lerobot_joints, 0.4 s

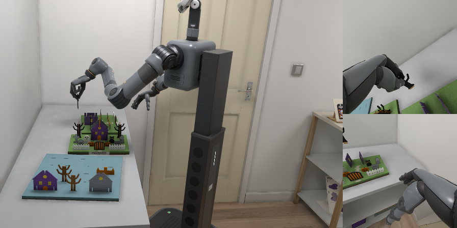R joints 26 72 -59 114 -135 27 -108, 431 -110 77, -10 52 -85, 99 2 -10, 96, tips 17 -13 122, 29 106 123, 6 107 125, -18 107 121. L joints 24 38 -31 105 6 -99 81, 595 285 193, 3 4 -100, -68 -73 -5, 0, tips 17 -41 123, 24 -55 124, 6 -53 124, -14 -43 56. Torso joints 808. Base. Camera -811 1639 764, 47 -82 -32, -85 -52 9
{"right_j1.pos": 25.9, "right_j2.pos": 71.6, "right_j3.pos": -59.0, "right_j4.pos": 114.3, "right_j5.pos": -135.1, "right_j6.pos": 27.0, "right_j7.pos": -107.7, "right_grip.pos": 100, "right_thumb_x.pos": 16.9, "right_thumb_y.pos": -12.7, "right_thumb_z.pos": 121.9, "right_index_x.pos": 29.1, "right_index_y.pos": 106.0, "right_index_z.pos": 123.5, "right_middle_x.pos": 5.6, "right_middle_y.pos": 107.0, "right_middle_z.pos": 124.6, "right_ring_x.pos": -18.0, "right_ring_y.pos": 106.8, "right_ring_z.pos": 121.1, "left_j1.pos": 24.2, "left_j2.pos": 38.4, "left_j3.pos": -30.8, "left_j4.pos": 105.1, "left_j5.pos": 6.0, "left_j6.pos": -99.0, "left_j7.pos": 81.0, "left_grip.pos": 0, "left_thumb_x.pos": 17.0, "left_thumb_y.pos": -40.7, "left_thumb_z.pos": 123.0, "left_index_x.pos": 24.2, "left_index_y.pos": -55.0, "left_index_z.pos": 124.1, "left_middle_x.pos": 5.6, "left_middle_y.pos": -52.7, "left_middle_z.pos": 124.4, "left_ring_x.pos": -13.5, "left_ring_y.pos": -42.7, "left_ring_z.pos": 56.4, "t1.pos": 807.6, "forward.pos": 0.0, "left.pos": 0.0, "turn_left.pos": 0.0}

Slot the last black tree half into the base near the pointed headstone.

{"right_j1.pos": 25.9, "right_j2.pos": 71.6, "right_j3.pos": -59.0, "right_j4.pos": 114.2, "right_j5.pos": -135.0, "right_j6.pos": 26.8, "right_j7.pos": -107.7, "right_grip.pos": 100, "right_thumb_x.pos": 16.8, "right_thumb_y.pos": -12.7, "right_thumb_z.pos": 121.9, "right_index_x.pos": 29.1, "right_index_y.pos": 105.9, "right_index_z.pos": 123.5, "right_middle_x.pos": 5.6, "right_middle_y.pos": 107.0, "right_middle_z.pos": 124.6, "right_ring_x.pos": -18.0, "right_ring_y.pos": 106.8, "right_ring_z.pos": 121.1, "left_j1.pos": 33.1, "left_j2.pos": 28.2, "left_j3.pos": -39.7, "left_j4.pos": 94.8, "left_j5.pos": 2.9, "left_j6.pos": -98.8, "left_j7.pos": 84.4, "left_grip.pos": 0, "left_thumb_x.pos": 21.4, "left_thumb_y.pos": -67.1, "left_thumb_z.pos": 110.8, "left_index_x.pos": 23.2, "left_index_y.pos": -40.3, "left_index_z.pos": 117.3, "left_middle_x.pos": 5.6, "left_middle_y.pos": -38.8, "left_middle_z.pos": 116.5, "left_ring_x.pos": -13.4, "left_ring_y.pos": -42.7, "left_ring_z.pos": 56.3, "t1.pos": 807.9, "forward.pos": 0.0, "left.pos": 0.0, "turn_left.pos": 0.0}
